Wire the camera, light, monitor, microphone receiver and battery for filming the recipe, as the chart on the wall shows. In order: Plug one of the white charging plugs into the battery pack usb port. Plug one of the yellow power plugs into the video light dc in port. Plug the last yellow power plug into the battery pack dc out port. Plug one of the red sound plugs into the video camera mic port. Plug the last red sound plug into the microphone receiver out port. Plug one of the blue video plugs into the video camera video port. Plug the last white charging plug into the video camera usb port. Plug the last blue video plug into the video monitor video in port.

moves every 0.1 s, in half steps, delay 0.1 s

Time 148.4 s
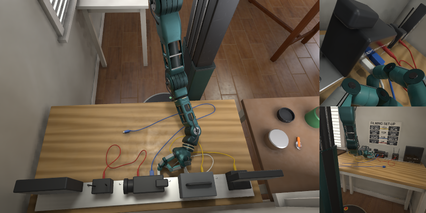C562 R511727286416519449448496585014t500529603i508504649m493504649e527680381

hold
hold
hold
Ri508505500m493504500
Ri507504499
Rm493504499
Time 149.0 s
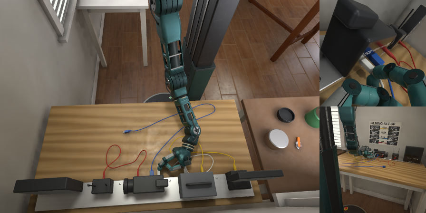C562 R511727286416518449447495585014t500529603i508505648m493504648e527680382

Ri507504501m492505500
Rt500500501i503502502m494503502
Rt500500502i500500503m498501504
Ri497498502m502499502
Rt500501502i497498502m502499502
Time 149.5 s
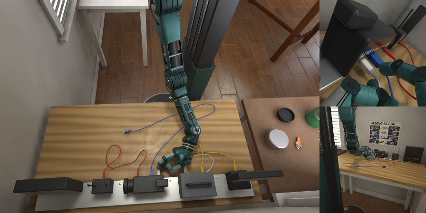C562 R511727286416518449447495585026t500529604i517510650m486508648e527680382

Ri498499502m499500503
hold
hold
hold
R512498502t500499499
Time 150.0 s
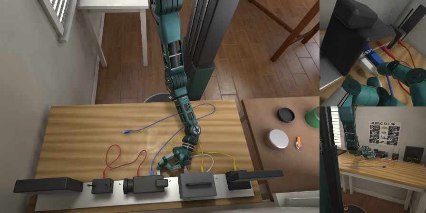C562 R511727286416518449447495585024t500530606i514508652m487507651e527680382

R526496503t500499498
R538494503
R540492503500500498500
R532484507492500494500
R520472513484500488500t500500501
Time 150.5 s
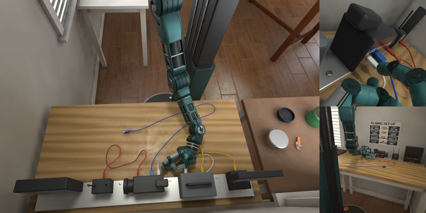C562 R517726287416518449447495585024t500529604i514508652m486508652e530679381

R515462528473502475500t500500502
R511458540467508463500
R508462552463512453500
R504470560462516447500
R500480564464518443500
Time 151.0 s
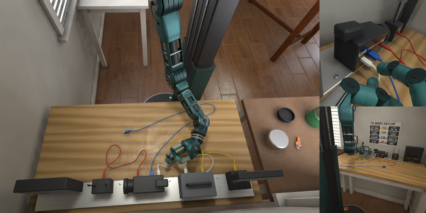C562 R521717294419527447454528584024t500529606i514508652m486508652e527685392

R496486566468520441500
R492490566470520441500
R490494568472520441500t500501500
R488498568472522441500
R488502570474522441500
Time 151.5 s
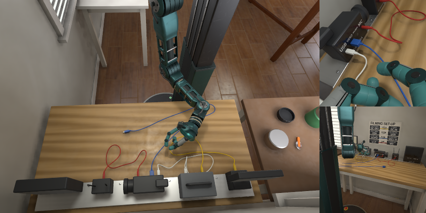C562 R521715311432552448494566575024t500529606i514508652m486508652e519689407

R488506572476524441500
R486508574478526441500
R484512579480530441500
R484518581482530443500
R486524572487530450500
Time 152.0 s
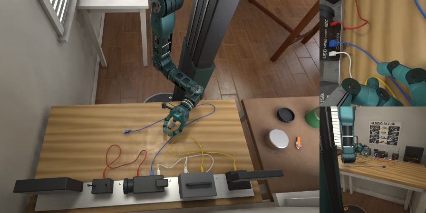C562 R518717330455572447546569555024t500530606i514508652m486508652e509691420

R488530560491528460500
R491532540497522476500
R495528524502516488500
R498518508
hold
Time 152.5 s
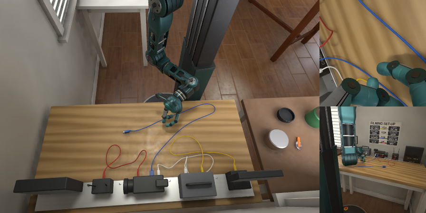C562 R516724344467580449576554537025t500530606i514508652m486508652e502690427

hold
hold
B501500499
B509500491
R500500500 B524499475
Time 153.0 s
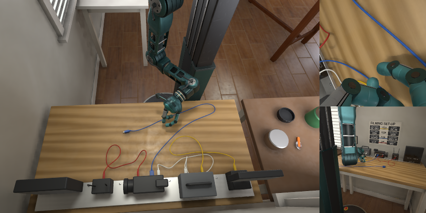C562 R515725344467580450576554537025t500530606i514508652m486508652e502690427

B541499459
B551498450
B552498449
R494500501500502498500 B544498455
B530499470
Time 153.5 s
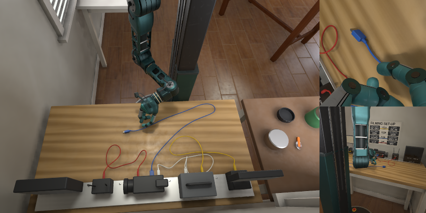C562 R478725344460581456581553524024t500530606i514508652m486508652e479690428

B514500487
R513498501500498502500
hold
hold
hold
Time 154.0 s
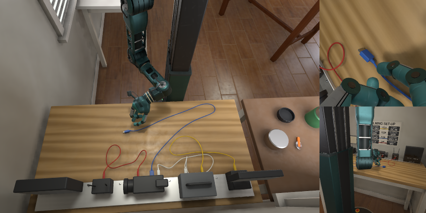C562 R475725345458580457581554522025t500530606i514508652m486508652e476690429

hold
hold
hold
hold
hold
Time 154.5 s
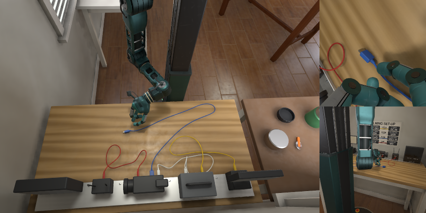C562 R474725345459580457581554522024t500530606i514508652m486508652e476690429

R498502498
R491512488500502500500
R484522475500504500500
R480530466500504500500
R479534468500504500500
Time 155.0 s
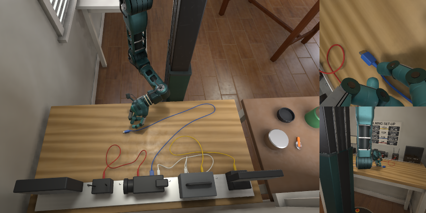C562 R471729341458580458582554521024t500530606i514508652m486508652e478690427

R482530475
R489526486
R496518493
R500510498498502500500
R500504500
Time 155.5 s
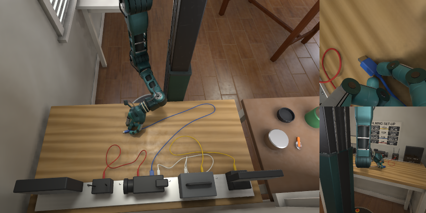C562 R469734337457580459582554520025t500530606i514508652m486508652e480690424

R500502500500500500500
hold
Ri502501500
Rm509495498
Ri496497500m515492491
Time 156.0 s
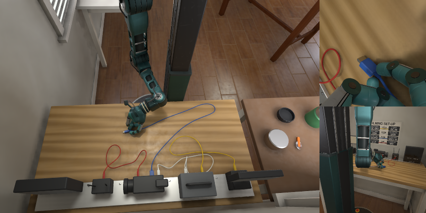C562 R469735337457580459582554519024t500530606i513508652m486508652e480690424

Ri485492491m515492491
Rm514492490
Rm513492490
Rt500499499
Rt500499498
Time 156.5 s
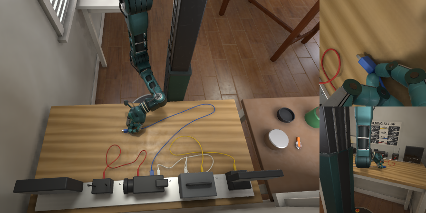C562 R469735337457580459582554519015t500530606i511507651m496503648e480690424

hold
hold
hold
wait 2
R497484497503496503500
R494468493506492509500
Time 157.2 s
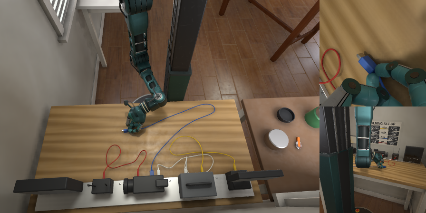C562 R469735337457580459582554519014t500529604i511507651m496502647e480690424

R489460488510484518500
R486464483514478528500
R483470479518472533500
R483476477518470535500
R481480480518468535500
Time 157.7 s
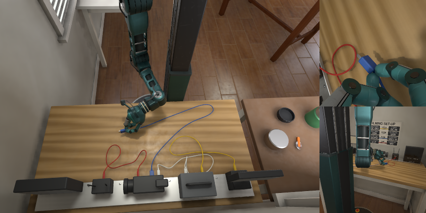C562 R466726334449576460567564537014t500529604i511507651m496502647e480690424

R481482480518470535500
R484486481517474529500
R486490485513478524500
R492492490510482518500
R495496495505488513500
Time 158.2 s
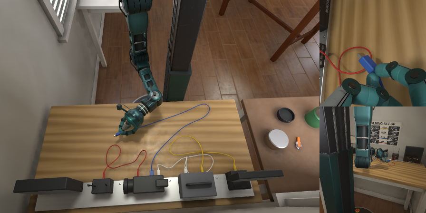C562 R461722328440567457536571560014t500529604i511506651m496502647e480690426

R498498498502494508500
hold
hold
hold
hold
